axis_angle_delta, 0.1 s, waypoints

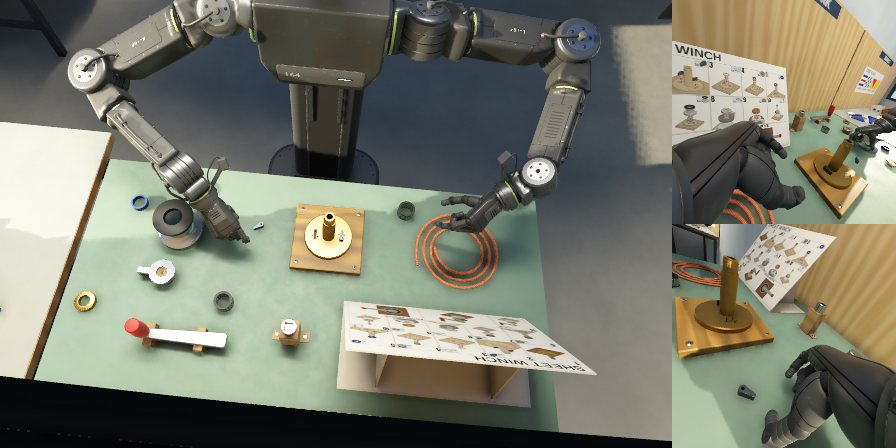R 423 -155 825, -17 25 -95, 83 56 0, 30, tips 14 11 95, 12 71 98, 5 37 62, -9 34 56, -18 34 49. L 398 292 950, -21 -80 -57, -97 26 -1, 25, tips 13 -13 105, 13 -65 106, 6 -37 62, -8 -34 55, -18 -33 50. Camera 840 64 1819, -41 0 -91, -9 100 4

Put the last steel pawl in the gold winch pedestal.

right position: 0.0 0.0 0.0; gripper: 5.7; thumb: 0.1 -1.9 0.8; index: 0.1 1.6 0.6; middle: 0.0 0.0 0.0; ring: 0.0 0.0 -0.1; little: 0.0 0.0 -0.1
left position: 0.0 0.0 0.0; gripper: 2.6; thumb: 0.0 0.1 0.0; index: 0.0 0.0 0.0; middle: 0.0 0.0 0.0; ring: 0.0 0.0 0.0; little: 0.0 0.0 0.0
